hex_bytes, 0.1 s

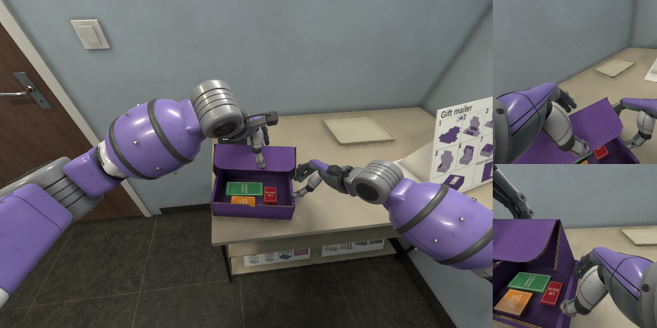R 146 451 355, -58 81 4, 13 4 99, 57, tips 18 11 124, 21 83 125, 4 82 125, -12 83 122. L 44 336 373, 32 95 -2, -14 3 -99, 70, tips 16 -4 124, 21 -89 125, 4 -89 126, -13 -90 122. Base. Camera 1357, 0 71 70, 100 0 0

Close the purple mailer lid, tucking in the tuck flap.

8008008008008008006EE8008008008008008008008008008008008007D88588DB82D77C84C444800800800800800800800800800800800800800800800
